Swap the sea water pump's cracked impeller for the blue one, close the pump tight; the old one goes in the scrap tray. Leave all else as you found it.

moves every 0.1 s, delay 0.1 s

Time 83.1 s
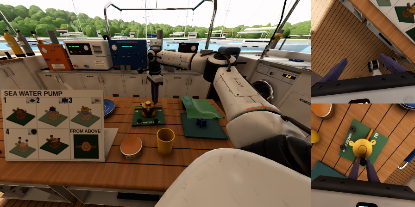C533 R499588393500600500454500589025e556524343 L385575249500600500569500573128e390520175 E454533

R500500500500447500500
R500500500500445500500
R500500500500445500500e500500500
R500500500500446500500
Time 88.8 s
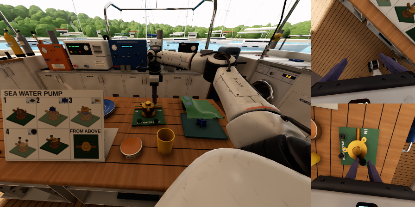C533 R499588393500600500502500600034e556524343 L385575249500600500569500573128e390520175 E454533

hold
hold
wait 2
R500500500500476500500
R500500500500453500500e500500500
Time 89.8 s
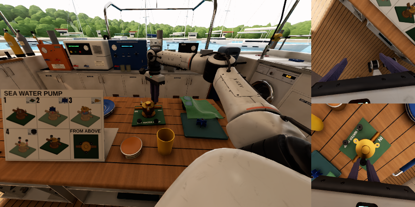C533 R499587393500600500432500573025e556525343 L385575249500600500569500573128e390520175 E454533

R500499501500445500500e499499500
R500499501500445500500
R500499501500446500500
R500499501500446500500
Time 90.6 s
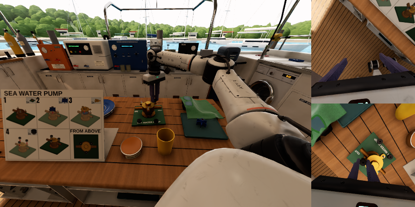C533 R499587393500600500442500418025e556526344 L385575249500600500569500573128e390520175 E454533

R500498501500445500500
R500498501500446500500
R500498500500446500500e501498499
R500498500500445500500
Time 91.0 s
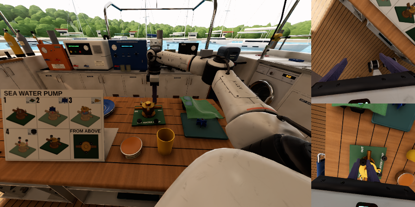C533 R499587393500600500511500401025e556527344 L385575249500600500569500573128e390520175 E454533

R500498500500445500500
R500497500500445500500
R500497500500445500500
R500497500500445500500
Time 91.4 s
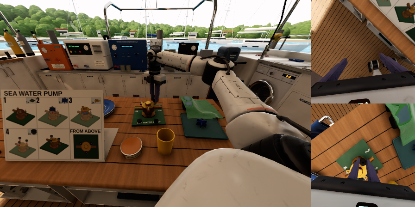C533 R499587393500600500581500442025e556528344 L385575249500600500569500573128e390520175 E454533

R500497500500445500500
R500497500500449500500e498496500
R500498500500468500500
hold
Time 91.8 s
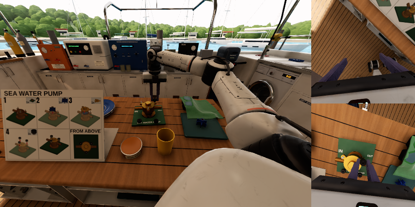C533 R499586393500600500598500519025e556528344 L385575249500600500569500573128e390520175 E454533

hold
hold
R500498500
R500494500
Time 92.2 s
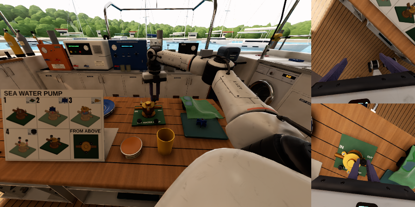C533 R499586393500600500596500528025e556527344 L385575249500600500569500573128e390520175 E454533

R500490500
R501488498500501500500
R505487492500506500500
R510487485500513500500
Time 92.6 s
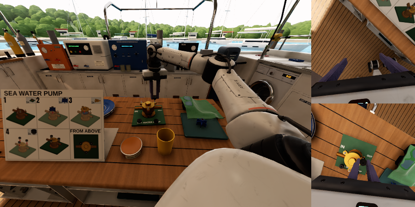C533 R500581391500600500597500525025e557525343 L385575249500600500569500573128e390520175 E454533

R517492473500525500500
R523498463499536500500
R524505462499539500500
R521513467498537500500
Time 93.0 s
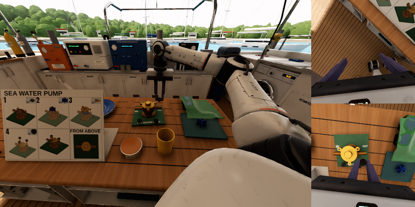C533 R508579380500600502599501484025e569527341 L385575249500600500569500573128e390520175 E454533

R513527479498538500500
R506540489499539500500
R502545496499536500500
R501542499500531501500
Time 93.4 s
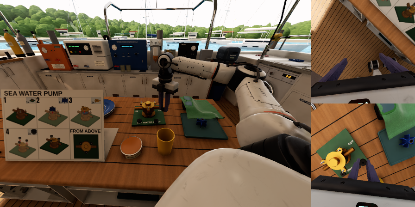C533 R513593371500600500574500433025e579533338 L385575249500600500569500573128e390520175 E454533

R500532500500518501500
R500522500500506500500e500501500
R500513500
R500505500500500501510
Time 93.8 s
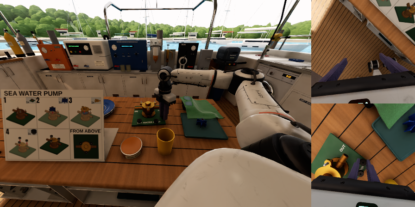C533 R513606371500600500557500418025e580536338 L385575249500600500569500573128e390520175 E454533

R500502500500500501509
R500502500500500500500
hold
hold
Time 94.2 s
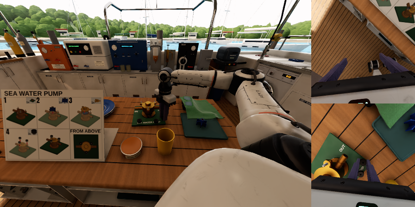C532 R513606371500600500557500418034e580536338 L385575249500600500569500573128e390520175 E454533

hold
R500499500
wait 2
R500493500
R500484500
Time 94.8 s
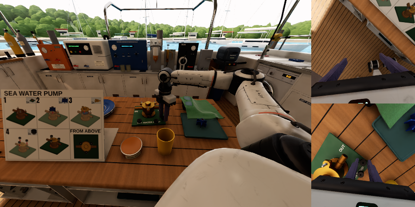C533 R513606371500600500557500418034e580536338 L385575249500600500569500573128e390520175 E454533

R500474500
R500466500500500500512
R497459502
R494458504
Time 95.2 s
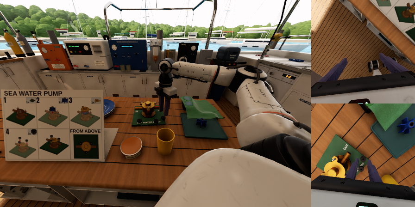C533 R513593372499600500557501418034e580534338 L385575249500600500569500573128e390520175 E454533

R485466509
R475477515e468481509
R466489520
R462496523
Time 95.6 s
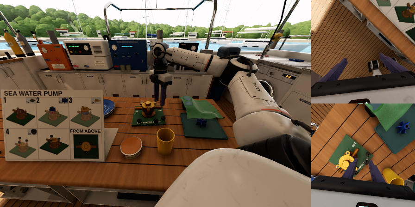C533 R504580377500600500557500418046e571527340 L385575249500600500569500573128e390520175 E454533

R466501521
R473503517
R482506512
R491508507
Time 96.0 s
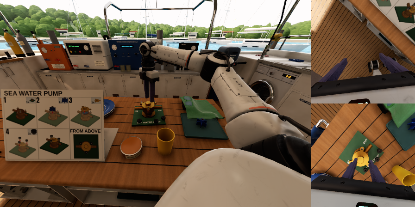C533 R491580385500600499557499418046e554524343 L385575249500600500569500573128e390520175 E454533

R497507503
R499505501
hold
R500501500
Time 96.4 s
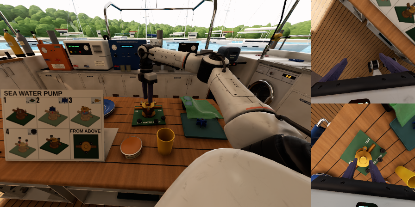C533 R489583386500600500557500418046e551525344 L385575249500600500569500573128e390520175 E454533

hold
hold
R500506500
R500513500
R500515500
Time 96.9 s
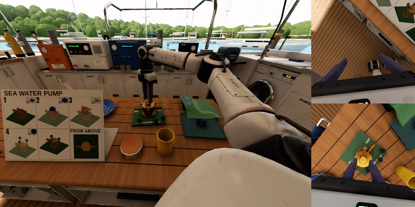C533 R489584386500600500557500418046e551525344 L385575249500600500569500573128e390520175 E454533

R500513499
R500508499
R500503500
hold
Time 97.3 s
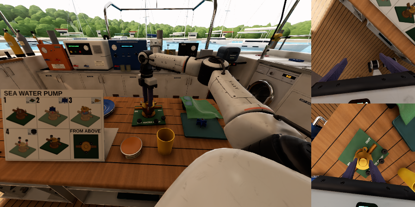C533 R489589386500600500557500418046e552527344 L385575249500600500569500573128e390520175 E454533

R500500500500500500460
R500500500500500500460
R500500500500500500460
hold
R500500500500500500460
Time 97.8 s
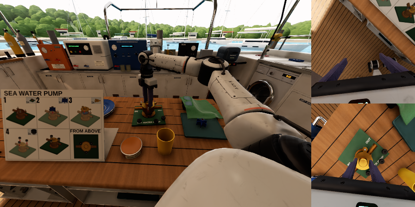C533 R489589386500600500557500418034e552527344 L385575249500600500569500573128e390520175 E454533

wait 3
R500497500
R500494500
R499491500
R499489500
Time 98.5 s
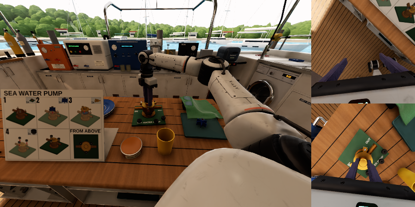C533 R489588386500600500557500418034e552527344 L385575249500600500569500573128e390520175 E454533

R500486500
R501485501
R505484505500498500500
R511485511500496499500
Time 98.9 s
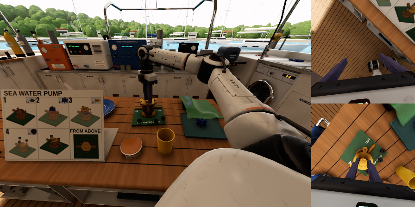C533 R489583386500600500557500418034e551525344 L385575249500600500569500573128e390520175 E454533

R518490520500493500500
R524495528500491500500
R528499531500490500500
R527502530501490500500
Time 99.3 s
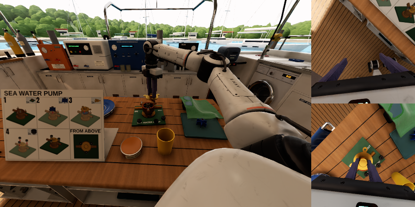C533 R497579394500600500565500424034e551525344 L385575249500600500569500573128e390520175 E454533

R522510525501491499500
R516520519501493499500
R508531510
R503538503500499500500e506513502
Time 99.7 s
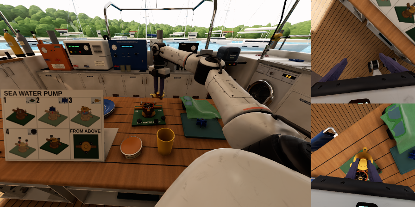C533 R506584405500600500575500433034e549527344 L385575249500600500569500573128e390520175 E454533

R500539500e506513501
R500536500e506513500
R500528500
R500519500
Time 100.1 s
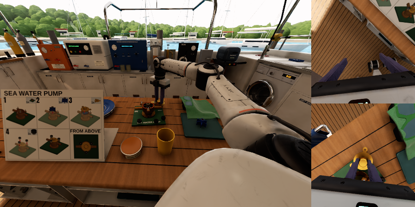C533 R507601406500600500575500434034e551533345 L385575249500600500569500573128e390520175 E454533

R500510500
R500505500500500500513
R500502500
hold
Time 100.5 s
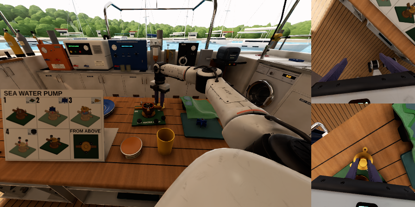C533 R507606406500600500575500434034e551536345 L385575249500600500569500573128e390520175 E454533

hold
hold
hold
R500493500
R500484500
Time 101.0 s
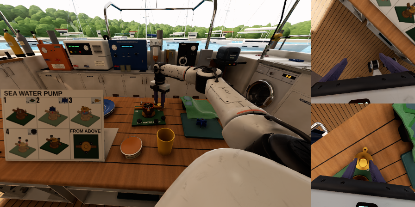C533 R507607406500600500575500434047e551536345 L385575249500600500569500573128e390520175 E454533

R500473500
R500465499500500500488
R498460498
R495459495
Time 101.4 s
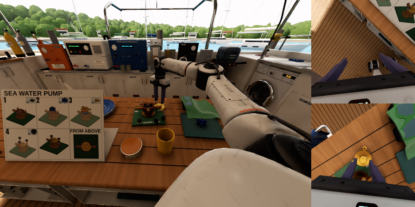C533 R507593406500600500575500434047e550530345 L385575249500600500569500573128e390520175 E454533

R488467487
R481478478
R474490471
R471497467
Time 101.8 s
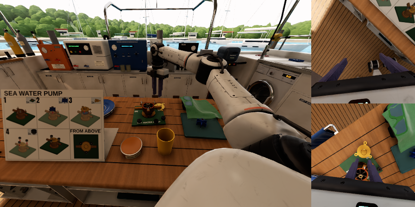C533 R502581401500600500575500434035e550526344 L385575249500600500569500573128e390520175 E454533

R474502470e501496499
R479505476
R487508485
R493510492
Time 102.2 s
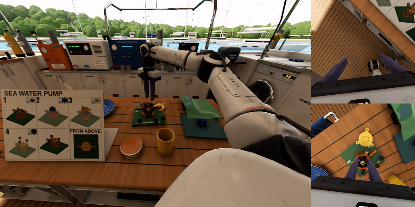C533 R491581388500600500575500434035e551524344 L385575249500600500569500573128e390520175 E454533

R498508497
R499505499
hold
hold
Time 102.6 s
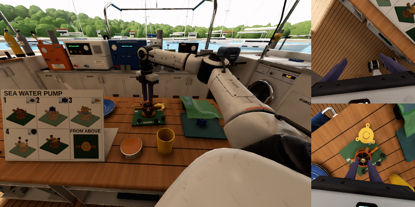C533 R489585386500600500575500434035e551526344 L385575249500600500569500573128e390520175 E454533

hold
R500506500
R500512500
R500515500
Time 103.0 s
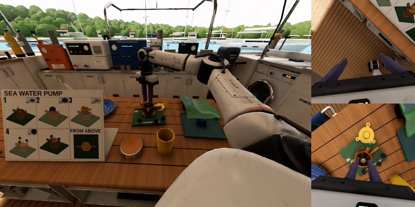C533 R489587386500600500575500434035e551526344 L385575249500600500569500573128e390520175 E454533

R500513500
R500507500
R500502500
hold
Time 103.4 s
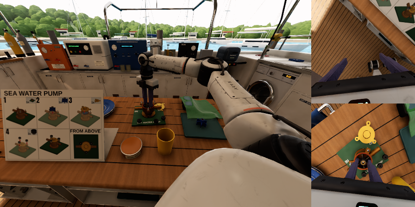C533 R489591386500600500575500434035e552528344 L385575249500600500569500573128e390520175 E454533

R500500500501500500465
hold
R500500500500500500500
hold
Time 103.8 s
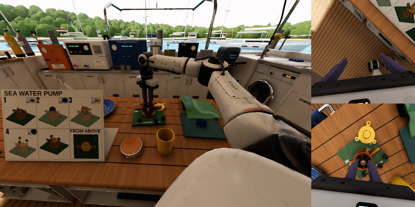C533 R489591386500600501575500434035e552528344 L385575249500600500569500573128e390520175 E454533

hold
hold
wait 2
R500497500
R500493500
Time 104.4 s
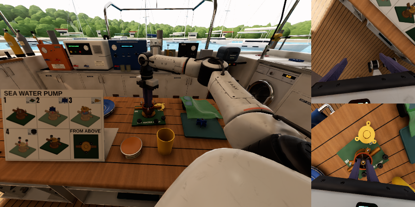C533 R489591386500600500575500434022e552528344 L385575249500600500569500573128e390520175 E454533

R500489500
R500487500
R500485500
R500483500
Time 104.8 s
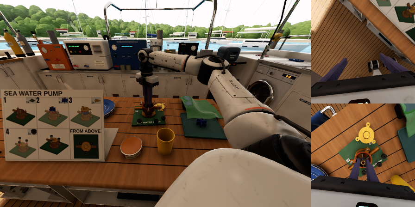C533 R489585386500600500575500434022e551526344 L385575249500600500569500573128e390520175 E454533

R500481500
R500481500
R500479500
R500477500
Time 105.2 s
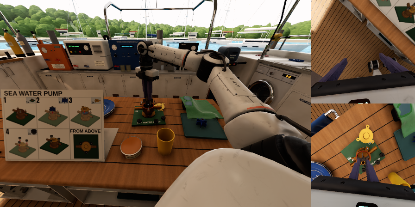C533 R489578386500600500575500434022e550524343 L385575249500600500569500573128e390520175 E454533

R499473499
R500471500
R500476500
R500483500
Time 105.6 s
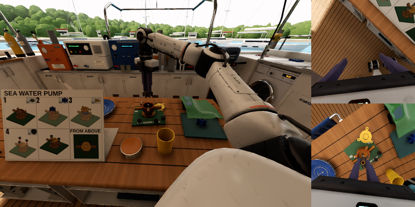C533 R489566386500600500575500434022e548519342 L385575249500600500569500573128e390520175 E454533

R500492500
hold
R500500500
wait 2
R500496500e500493499 L500497500e500497500
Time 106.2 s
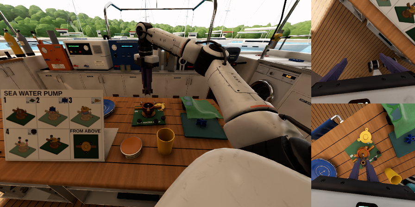C533 R489563386500600500575500434022e546518342 L385575249500600500569500573128e390520175 E454533

R500490500e500487499 L500491500e500491500
R500484500e500483500 L500484500e500484500
R500480500e500480500 L500479500e500479500
R500475500e499477499 L500474500e501477500
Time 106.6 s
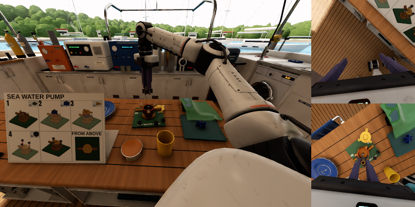C533 R489563386500600500575500434022e546518341 L385575249500600500569500573128e390521175 E454533

R500475500e498478499 L500475500e501478501
R500478500e499480500 L500478500e500480500
R500480500e500480500 L500481500e500480500
R500481500e501481500 L500482499e500481499
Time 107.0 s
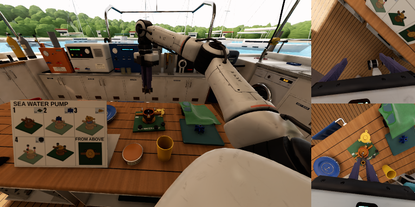C533 R489561386500600500575500434022e545517341 L385573249500600500569500573128e390520175 E454533

R500481500e500481500 L500482499e500481500
R500481500e500481500 L500481500e500481500
R500480500e500480500 L500480500e500481500
R500481500e500480500 L500481500e500481500
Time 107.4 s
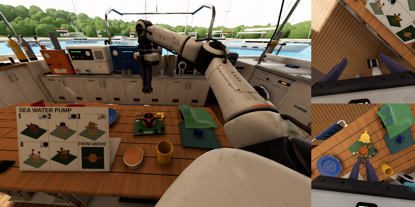C533 R489561386500600500575500434022e545517341 L385573249500600500569500573128e390520175 E454533

R500481500e500481500 L500481500e500481500
R500481500e500481500 L500482500e500481500
R500481500e500481500 L500481500e500481500
R500482500e501482500 L500483500e500482500
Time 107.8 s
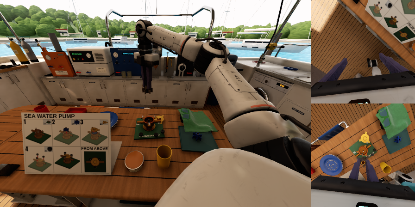C533 R489561386500600500575500434022e545517341 L385573249500600500569500573128e390520175 E454533

R500487500e502484501 L500487500e499484499
R500493500e502490501 L500493500e499489499
hold
L500500500
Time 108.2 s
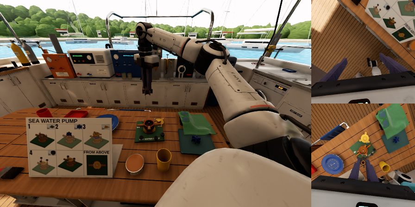C533 R489563386500600500575500434022e546517341 L385575249500600500569500573128e390520175 E454533

hold
hold
B500500501
B500500505
B500500513
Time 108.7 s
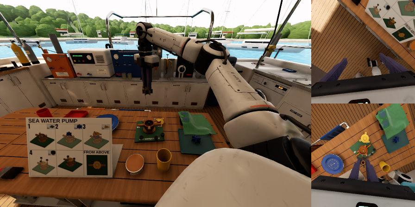C533 R489563386500600500575500434022e546517341 L385575249500600500569500573128e390520175 E454533

B500500521
R499500499 B500500530
L500500499 B500500538
B500500545
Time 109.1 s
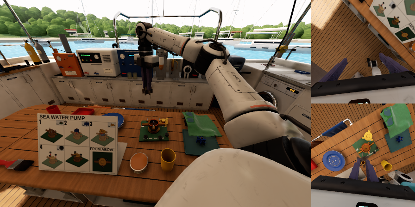C533 R489563386500600500575500434022e546517341 L385575249500600500569500573128e390520175 E454533

R499499500 L499500499 B500500552
B500500558
B500500564
B500500569
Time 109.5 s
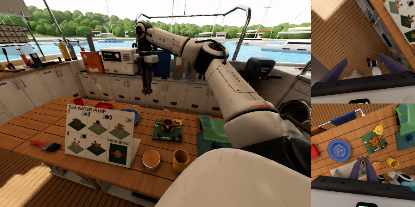C533 R489563386500600500575500434022e546517341 L385575249500600500569500573128e390520175 E454533

R499500499 B500500573
L500500499 B500500576
B500500578
R500499500 B500500580
